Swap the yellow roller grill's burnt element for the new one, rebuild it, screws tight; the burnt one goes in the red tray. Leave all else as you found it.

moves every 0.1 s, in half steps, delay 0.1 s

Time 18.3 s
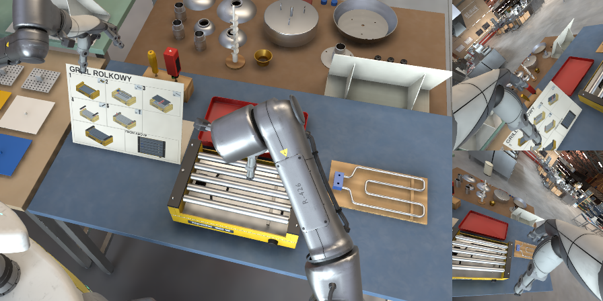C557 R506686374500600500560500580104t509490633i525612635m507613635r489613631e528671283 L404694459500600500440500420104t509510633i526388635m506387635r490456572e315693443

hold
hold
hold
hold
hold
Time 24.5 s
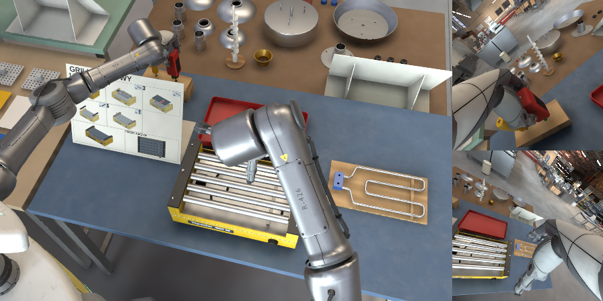C557 R506687373500600500561500579104t509490633i525612635m507613635r489613631e528671282 L434770531500600500465500406037t514477634i525423635m507423635r490456570e361724444

L497498497t504463487i498520495m499520493r500500497
L497500497t504464487i498520494r500500497
Lt504463487r500500497
Lt504463487r500500497
L500502497t504463487r500499497
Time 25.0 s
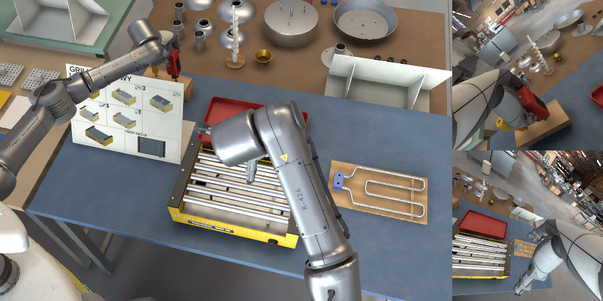C557 R506687373500600500561500579104t509490633i525612635m507613635r489613631e528671282 L433770531500600500465500406036t514475634i525424635m506423635r490456565e361724444

Lt504463487r500499497
Lt504463487
Lt504463487r499499498
Lt503463487
Lt503463487r500498499
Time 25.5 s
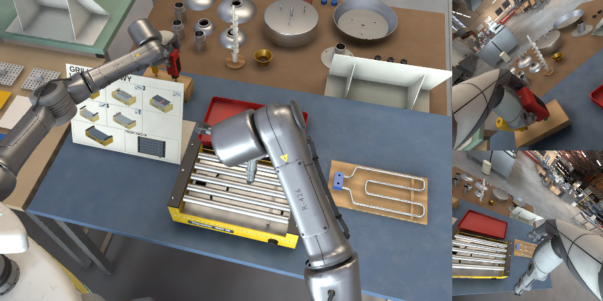C557 R506687373500600500561500579104t509490633i525612635m507613635r489613631e528671282 L434770531500600500465500406036t514475634i525424635m506424635r489455561e362724444

Lt503463487
R492500501502500504500 Lt503463487
R483502504504502511500 Lt503463487
R473506506507504519500 Lt503463487
R461508508509506529500e504514498 Lt503463487
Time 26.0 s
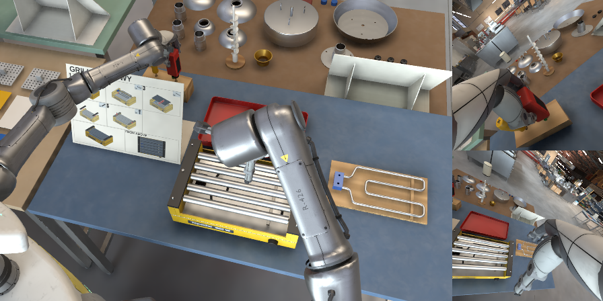C557 R505687374496600501561502579104t509490633i525612635m507613635r489613631e528671282 L434770531500600500465500406036t514476634i525424635m506424635r489453560e362724444

R448508511513506540500e504516495 Lt503463487
R440504511515510550500e505522497 Lt503463487
R431498512513514561500e507526495 Lt503463487
R424488511512518571500e507528495 Lt503463487
R423476510509524582500e508534494 Lt503463487
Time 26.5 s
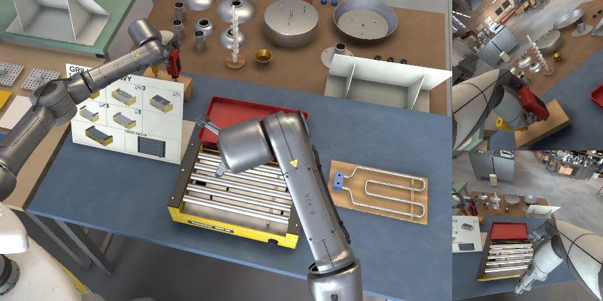C557 R489688377459590513564519575104t509490633i525612635m506613635r489613631e529676281 L434770531500600500465500406036t514476634i525424635m506424635r489453560e362724444

R424462508502528595500e508536491 Lt503463487
R431446506498532606500e506538490 Lt503463487
R447430507490536616500e506540487 Lt503463487
R467416508480538623500e507544482 Lt503463487
R494410510471538631500e506548484 Lt503463487
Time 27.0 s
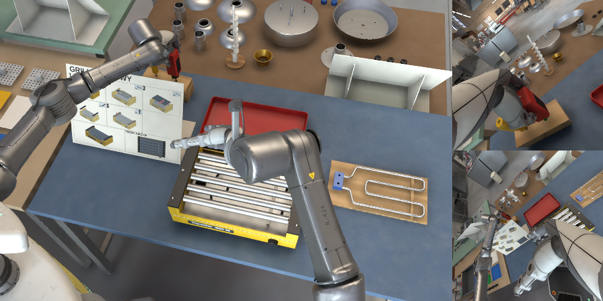C557 R469674380410528533543570558104t509490633i525612635m506613635r489613631e531684277 L434770531500600500465500406036t514476634i525424635m506424635r489453560e362724444

R524410515461538639500e504548483 Lt503463487
R554416520452536647500e504548477 Lt503463487
R581430526447532650500 Lt502463487
R600450531441528650500 Lt502463486
R605474535440526649500 Lt502463486
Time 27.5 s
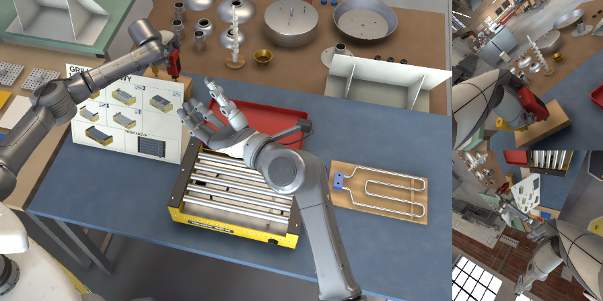C557 R479649387450448569447582522104t509490633i525612635m506613635r489613631e531694271 L434770531500600500465500406036t514476634i525424635m506424635r489453560e362724444

R602494538441522644500 Lt502463487
R593516539443520641500 Lt502463487
R583536538445520640500 Lt502463487
R575554533447520637500 Lt502463486
R567568527450520634500 Lt502463486
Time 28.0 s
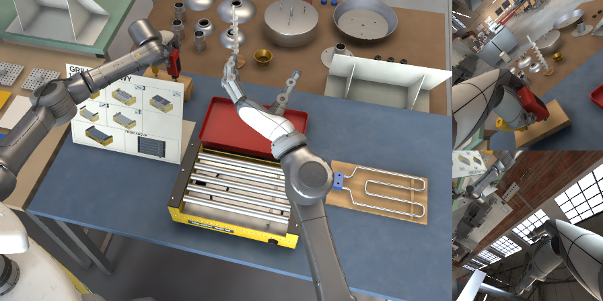C557 R508650399523485596405476519104t509490633i525612635m506613635r489613631e531698267 L434770531500600500465500406036t514476634i525424635m506424635r489453560e362724444

R560582520452522631500e500508503 Lt502463487e510500498
R549590514458524625500e502506501 Lt502463487e510500498
R539596507461528618500e500508503 Lt502463487
R531598501462532610500e502506501 Lt502463487
R522598493465534602500e500502503 Lt502463487e511504496
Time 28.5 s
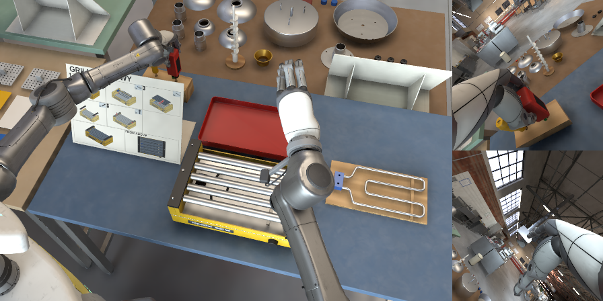C557 R523676403515555582485419557104t509490633i525612635m506613635r489613631e531700266 L434770531500600500465500406036t514476634i525424635m506424635r489453560e362724444

R515596486467536590500e502502501 Lt502463487e513504498
R510590482469536582500e500502503 Lt502463487
R504582480471534570500e500500503 Lt502463487e510498498
R501572477473534559500 Lt502463487
R498564477475530550500 Lt502463487
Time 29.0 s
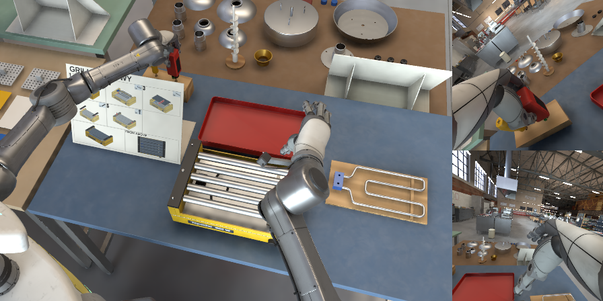C557 R527702399480576562560459569104t509490633i525612635m506613635r489613631e531700265 L434770531500600500465500406036t514476634i525424635m506424635r489453560e362724444

R497554479480526541500 Lt502463486
R496542480484522531500 Lt502463486
R496530483486518522500 Lt501463487
R496520489491512513500 Lt501463487
R497508495495506506500 Lt501463487
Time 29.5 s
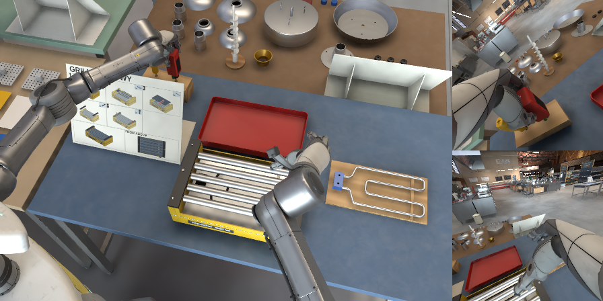C557 R526715394466576555583496555104t509490633i525612635m506613635r489613631e531701265 L434770531500600500465500406036t514476634i525424635m506424635r489453560e362724444

Lt501463487
R497498500 Lt501463486
Lt501463486
Lt501463487
Lt501463487
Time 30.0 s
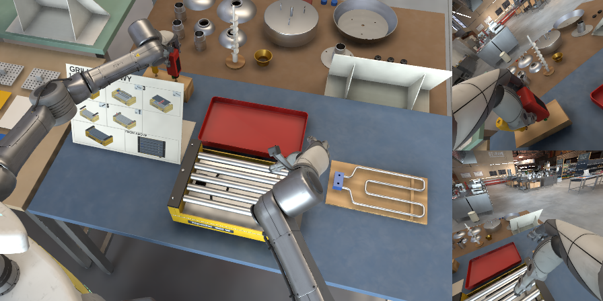C557 R526717393466577555585500553104t509490633i525612635m506613635r489613631e531701265 L434770531500600500465500406036t514476634i525424635m506424635r489453560e362724444

Lt501463487i499519495
R496496499 Lt501463487
Lt501463487i498519495
Lt501463487
Lt501463487
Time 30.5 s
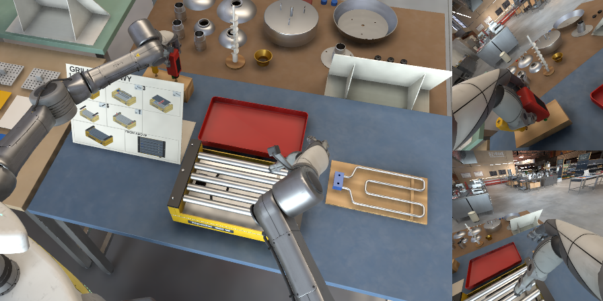C557 R525717393466577555585500553104t509490633i525612635m506613635r489613631e531701265 L434770531500600500465500406036t514476634i526424635m507424635r489453560e362724444

Lt501463487
Lt501463487
R494500498 L497496497t501463487
R485508495505500504500 L497484497t501463486
R470520492512500508500 L496466499t501463487
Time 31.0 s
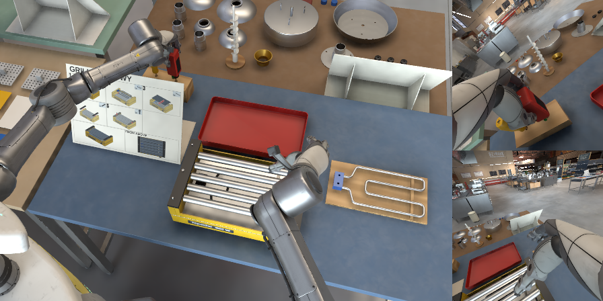C557 R525717393466577554585500553104t509490633i525612635m506613635r489613631e531701265 L434770531500600500465500406036t514476634i526424635m506424635r489453560e362724444

R448538484519498511500 L497440497t501463487
R427554477528498516500 L498418493t501463487
R412570474534498522500 L499398492t501463487
R405576473537498524500 L502390486t501463487m500519493
R409572477537498524500 L512394465500506500500t501463487e503450508
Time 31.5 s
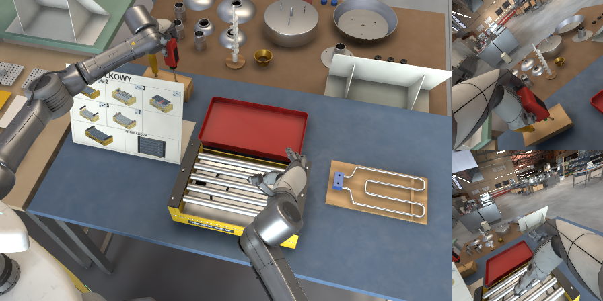C557 R510728390457560568584500554104t509490633i525612635m506613635r489613631e528716256 L433755531500600500465500406036t514476634i526424635m506424635r489453560e360717446

R424560481531500519500 L519404445500508500500t501464487e492458506
R445542487522500514500 L522410432498510499500t500464487i498518495
R465524491513498509500 L525412426498510499500t500464487
R485510495 L527414426499512502500t501464487
R496502499502500501500 L527414426499512502500t501464487
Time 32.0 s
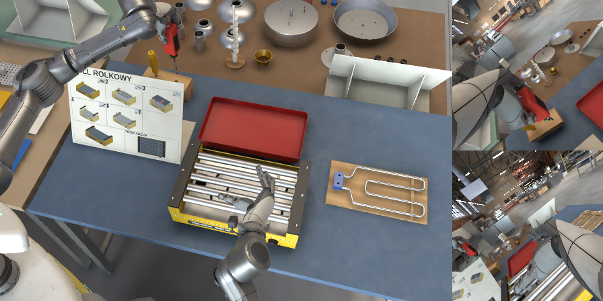C557 R493740386449536579584500554104t509490633i525612635m506613635r489613631e515750250 L439730517501600500459501409036t514476634i526424635m508424635r489453560e357707447

R498500499 L529414424497510500500t501464487
L527412423498510499500t501464487m498518493
L526412424500512500500t501464487
L526416422499512502500t501464487e525456493
Re504494501 L529432414497512500500t501464487m499519493e527462494
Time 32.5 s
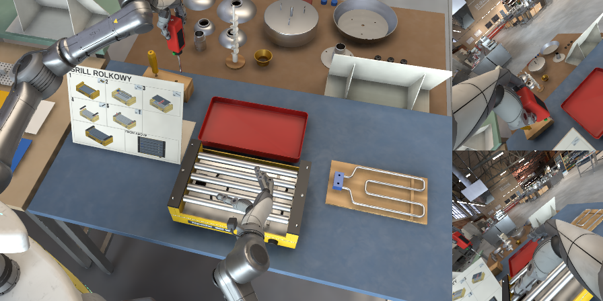C557 R493741386449535579584500554104t509490633i525612635m506613635r489613631e514751250 L447707498500600501450501414036t514476634i526424635m507423635r489453560e360698447

L535452405497514500500t501464487e525478493
L537482400500516500500t501464487e525494495
L540510397500516500500t501464487
L540528397497514500500t501464487
L537538400497514500500t501464487
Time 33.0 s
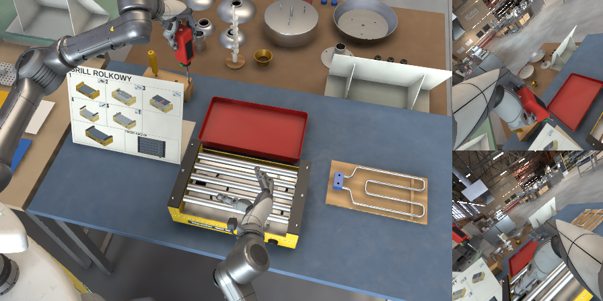C557 R493741386449535579584500554104t509490633i525612635m506613635r489613631e514750250 L457699473500600501439501421036t514476634i526424635m507424635r489453560e364694446

L537540400499516502500t501464487
L537538397499516502500t501464487
L537538397497514500500t501464487
L537538397498514499500t501464487
L537538400498516499500t501464487
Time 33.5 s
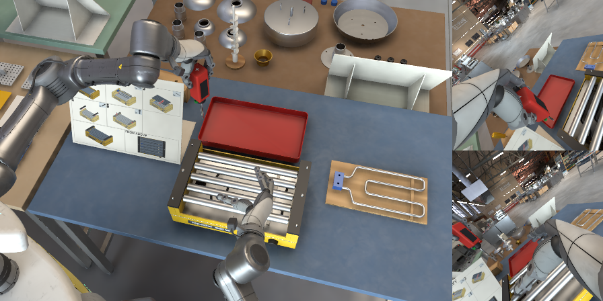C557 R493741386449535579584500554104t509490633i525612635m506613635r489613631e514750250 L467709446500600500429500429036t514476634i526424635m507424635r489453560e373702444

L536538401500516500500t501464487e544518483
L534538400499516502500t501464487
L533536401497514500500t501464487
L533534404498514499500t501464487
L528530416500512500500t501464487
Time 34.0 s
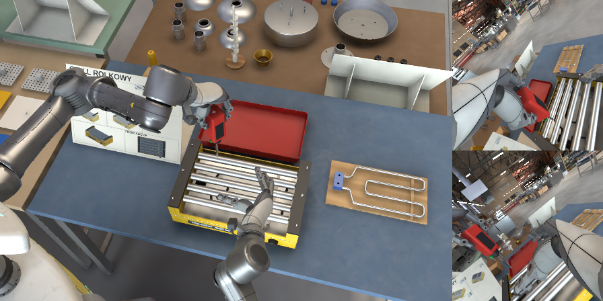C557 R493741386449535579584500554104t509490633i525612635m506613635r489613631e515751250 L478720420499600500420500440036t514476634i526424635m507424635r489453560e385708439

L518522439500510500500t501464487
L510510464498506499500t501464487
L500502484t501464487
L497498497t501464487
Lt501464487
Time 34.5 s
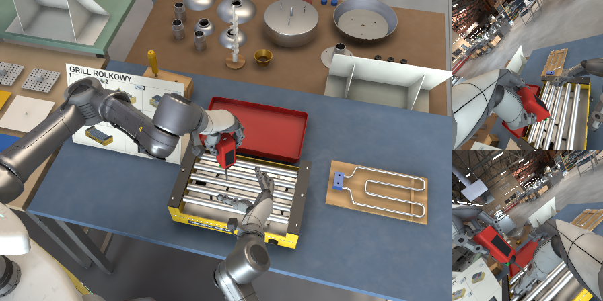C557 R493741386449535579584500554104t509490633i525612635m506613635r489613631e515751250 L484726405500600500416500446036t514476634i526424635m507424635r489453560e392711435

Lt501464487
Lt501464487
Lt501464487
Lt501464487
L494496500t501464487
Lt501464487
Lt501464487
Lt501464487
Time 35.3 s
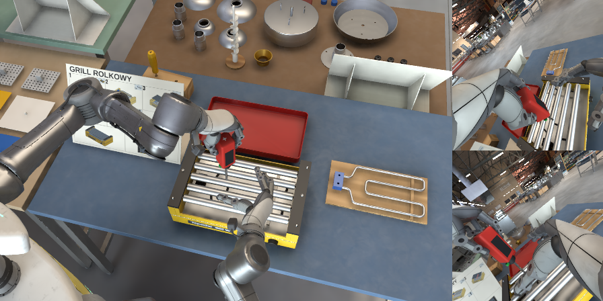C557 R493741386449535579584500554104t509490633i525612635m506613635r489613631e515751250 L483726406500600500416500446036t514476634i526424635m507424635r489453560e392712435

Lt501464487
R491502508 Lt501464487
R482506521502502501500 Lt501464487
R466514542502504501500 Lt501464487
R453526563500504500500 Lt501464487
R451526566e476554585 Lt501464487
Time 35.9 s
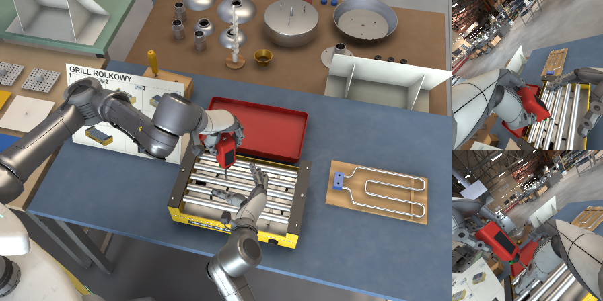C557 R488743392450534580585500553104t509490633i525612635m506613635r489613631e513757257 L484726406500600500416500446036t514476634i526424635m507424635r489453560e392712435

R457520553e479538567 Lt501464487
R465512525e484526539 Lt501464487
R470504498e488518514 Lt501464487
R472498486e490510502 Lt501464487
R475496486e492508501 Lt501464487
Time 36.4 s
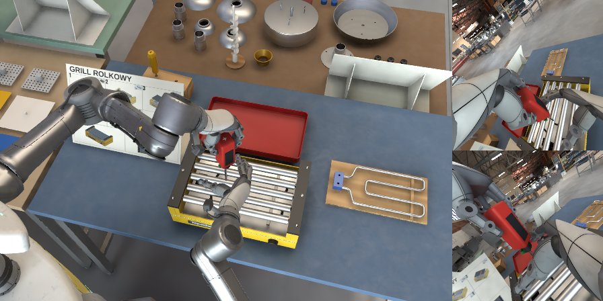C557 R479748400451534580585500552104t509490633i525614634m506613635r489613631e508767271 L483726406500600500416500446036t514476634i526424635m507424635r489453560e392711435

R481498491i500497501e496506502 Lt501464487
Ri500496501e499502502 Lt501464487
Ri501495502 Lt501464488
Ri501495502 Lt501464488
R502498501 Lt501464488
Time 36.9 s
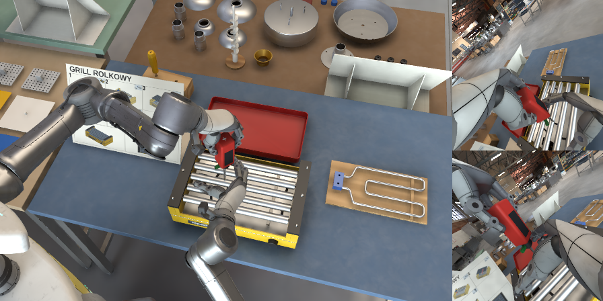C557 R477748399451534580585501552104t509490633i524615634m506613635r489613631e507769271 L483726406499600500416499446036t514476634i526425635m507424635r489453560e392711435

R509496508i501494502 Lt501464488m500518494
R521496510i501495502 Lt501464488
R530494505 Lt501464488
R533486484i500501500e521470473 Lt501464488m499518493
R532478457i500503499e525460447 Lt501465488m498517493
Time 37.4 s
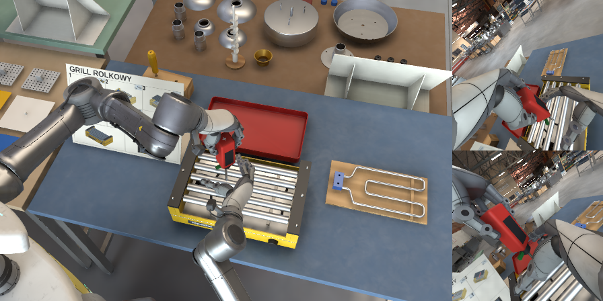C557 R482747400450534580585501553104t509490633i525608636m506613635r489613631e508766270 L484726406500600500416500446036t514476634i526425635m508424636r489453560e392711435

R534472439i500504499e521454431 Lt501465488
R535472435e517450425 Lt501465488i497517495
R526476449e513456440 Lt501465488
R515484468e507470461 Lt501464488
R505490485e503484481 Lt501464487m500518493
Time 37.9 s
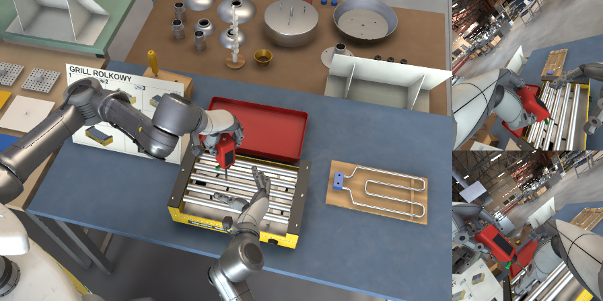C557 R491741386451534580585500552104t509490633i525611635m506613635r489613631e514755253 L484726405500600500416500446036t514476634i525424635m507424636r489453560e392712435

R501496496e501494496 Lt501463487i499518495
Re502500501 Lt501463487
Lt501463487
Rt500503501m500499500r500499500 Lt501464488
R505498497498500499500t501506501i500497500m500496500r500496500 Lt501465488i497517495m498517493
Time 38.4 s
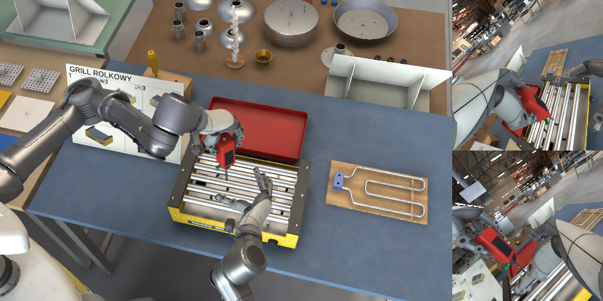C557 R492741385451534580585500552104t509490633i525611635m506613635r489613631e514752250 L484726406500600500416500446036t514476634i526425635m508424636r489453560e392712435

R518500497495500496500t501509501i500494500m500492500r500493500 Lt501465488
R544504496489496491500t502510500i500492500m500490500r500490500 L507496498500498500500t501465488
R568508492483494486500t502509500i500493499m500490500r500489500 L523500498500496500500t501464488
R591508489477492480500t501509499i500493499m500490500r500489500 L552504495500494500500t502463487m500518493
R607510490472492478500t502509500i500492500m500489500r500490500e543352490 L580508493501490498500t501463487i498518494
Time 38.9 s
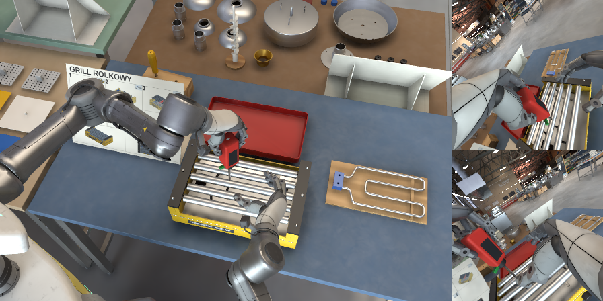C557 R504743384451545575583499555080t511504634i525600636m506600635r489600631e519741247 L487727406499600500417499444036t514476634i525424635m507424635r489453560e394711433

R618508489470492477500t502510500i500491500m500489500r500490500 L599508490501486498500t501463487
R620508487471492475500t502510500i500490500m500489500r500490500 L603510491500486497500t501463487i498518495
R618508486471492475500t501503500i500490500m500495500r500495500 L606508491501486496500t502463487
R617508488469492475500t500502500i500496500m500496500r500496500 L606508491501486496500t502462487
R617508488469492475500t500499500m500499500 L604510490502486494500t502463487
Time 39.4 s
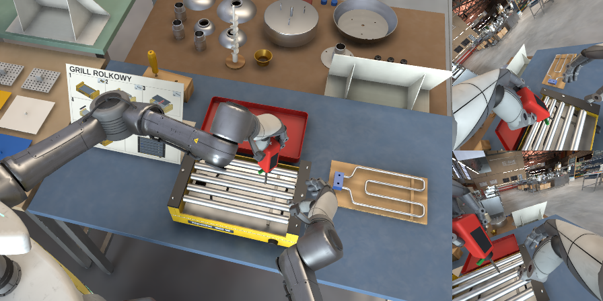C557 R536748381458572555578497563054t513516634i525586636m506586635r489586631e526707247 L515730404499600499424499435036t514476634i526424635m508424635r489453560e413707419

R615508489470492474500t500508499i500497499m500497499r500498500 L600514492502486494500t502463487e572472399
R614510491470492474500t500501500i500498500m500499500 L577514493504488495500t502463487e559470408
R613512489470492474500t500503500i500497500m500498500 L546508495504492495500t502463487e537472436
R602512493470492477500t500498500i500500501m500500501 L520502499501496496500t502464487e520484465
R589508495474492478500t500499500 L504496501t502464488e512492484
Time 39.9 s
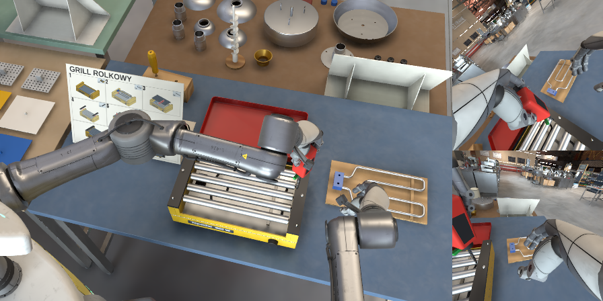C557 R569752377472591531571498570048t513519634i525583635m506583635r489584631e530697260 L536735402500600500431500428036t514476634i526424635m508424635r489453560e429700397

R564508497480494483500m500501500 Lt502464488
R540506497486498488500i500500499 Lt502464488
R518502497 Lt502464488
R505500497498500496500 L494494498501500498500t502464488
R496498499 Lt502464488i498517495
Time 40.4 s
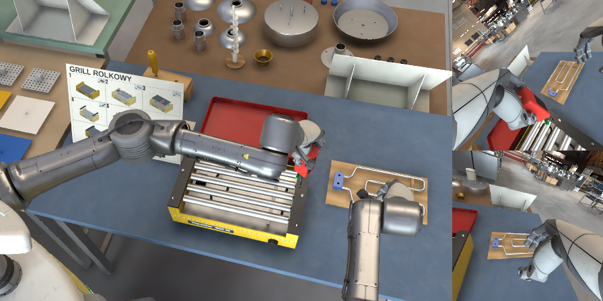C557 R583754376480596518569500573049t513518634i525583635m506584635r489584631e532698270 L537735403501600500431501427036t514476634i526425635m508424635r489453560e430699395

Lt502464488
R494498500 Lt502464488m498517494
Lt502464488
L495496496t502464488
L499496489t502464487
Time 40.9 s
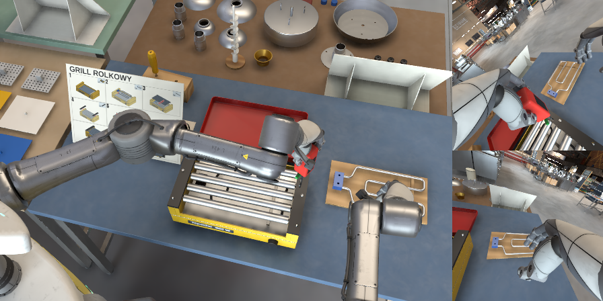C557 R583754376481597518568500573049t513518634i525583635m506584635r489584631e532698270 L537735403501600501431501427036t514476634i526424635m507424636r489453560e429699396

L503496484497502500500t502464487e511488478
L504498483497504500500t502464487m500518493e510482474
Re501506511 L503496484t502463487i498518495e514486475
L499496492t502463487e511494478
Lt502463487
